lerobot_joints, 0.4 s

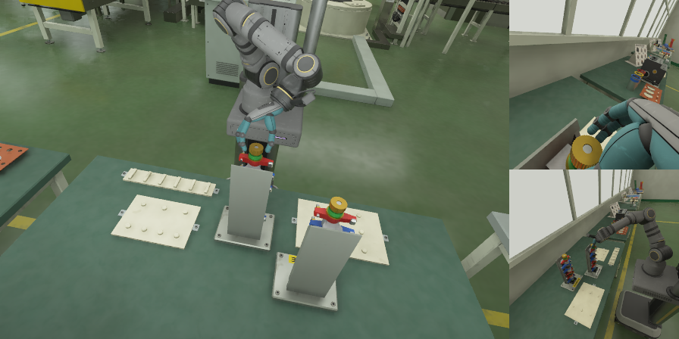R joints -136 -39 -93 104 94 -88 -33, 526 55 317, 47 7 -88, 20 -98 2, 44, tips 13 11 104, 18 67 105, 3 67 105. Torso joints 536. Base. Camera 1061 101 721, -75 -6 -66, -17 98 10
{"j1.pos": -136.2, "j2.pos": -39.0, "j3.pos": -93.3, "j4.pos": 104.2, "j5.pos": 94.5, "j6.pos": -88.1, "j7.pos": -33.0, "grip.pos": 54, "thumb_x.pos": 12.9, "thumb_y.pos": 10.8, "thumb_z.pos": 104.4, "index_x.pos": 17.9, "index_y.pos": 67.3, "index_z.pos": 105.2, "middle_x.pos": 2.9, "middle_y.pos": 67.1, "middle_z.pos": 105.0, "t1.pos": 536.2, "forward.pos": 0.0, "left.pos": 0.0, "turn_left.pos": 0.0}

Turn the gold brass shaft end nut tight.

{"j1.pos": -134.6, "j2.pos": -39.1, "j3.pos": -92.4, "j4.pos": 105.1, "j5.pos": 94.0, "j6.pos": -86.7, "j7.pos": -34.1, "grip.pos": 54, "thumb_x.pos": 12.8, "thumb_y.pos": 11.0, "thumb_z.pos": 104.4, "index_x.pos": 17.9, "index_y.pos": 67.4, "index_z.pos": 105.2, "middle_x.pos": 2.9, "middle_y.pos": 67.3, "middle_z.pos": 105.0, "t1.pos": 536.1, "forward.pos": 0.0, "left.pos": 0.0, "turn_left.pos": 0.0}
